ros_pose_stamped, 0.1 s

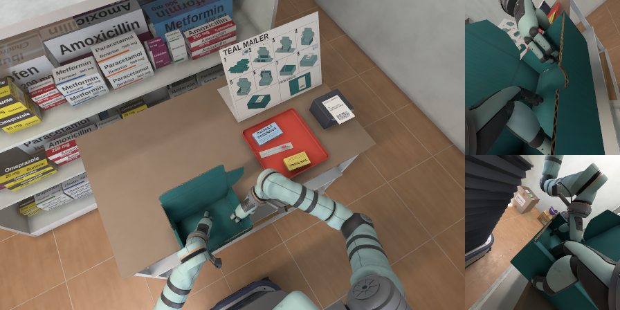R 436 -132 747, -1 2 -100, -2 100 2, 16, tips 13 28 103, 18 55 104, 3 56 104. L 462 6 733, 13 11 -99, -74 67 -2, 81, tips 14 10 102, 18 -85 105, 3 -90 105. Base. Camera 258 2 1719, 38 -20 -91, -46 -89 0
right_pose: {position: {x: 0.4364, y: -0.1315, z: 0.7475}, orientation: {x: 0.009, y: -1.000, z: -0.011, w: 0.003}}
right_gripper: {position: 0.0156}
right_thumb: {thumb_x: 0.0126, thumb_y: 0.0275, thumb_z: 0.1031}
right_index: {index_x: 0.0180, index_y: 0.0552, index_z: 0.1041}
right_middle: {middle_x: 0.0033, middle_y: 0.0562, middle_z: 0.1039}
left_pose: {position: {x: 0.4619, y: 0.0062, z: 0.7327}, orientation: {x: -0.406, y: 0.910, z: 0.023, w: 0.082}}
left_gripper: {position: 0.0806}
left_thumb: {thumb_x: 0.0136, thumb_y: 0.0104, thumb_z: 0.1021}
left_index: {index_x: 0.0178, index_y: -0.0850, index_z: 0.1051}
left_middle: {middle_x: 0.0034, middle_y: -0.0899, middle_z: 0.1055}
base: {forward: 0.0000, left: 0.0000, turn_left: 0.000}

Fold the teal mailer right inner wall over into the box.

right_pose: {position: {x: 0.4371, y: -0.1315, z: 0.7471}, orientation: {x: 0.009, y: -1.000, z: -0.010, w: 0.004}}
right_gripper: {position: 0.0000}
right_thumb: {thumb_x: 0.0161, thumb_y: 0.0555, thumb_z: 0.0901}
right_index: {index_x: 0.0169, index_y: 0.0350, index_z: 0.0973}
right_middle: {middle_x: 0.0038, middle_y: 0.0466, middle_z: 0.1009}
left_pose: {position: {x: 0.4623, y: 0.0082, z: 0.7208}, orientation: {x: -0.405, y: 0.910, z: 0.029, w: 0.082}}
left_gripper: {position: 0.0706}
left_thumb: {thumb_x: 0.0161, thumb_y: 0.0054, thumb_z: 0.1029}
left_index: {index_x: 0.0192, index_y: -0.0740, index_z: 0.1072}
left_middle: {middle_x: 0.0031, middle_y: -0.0902, middle_z: 0.1055}
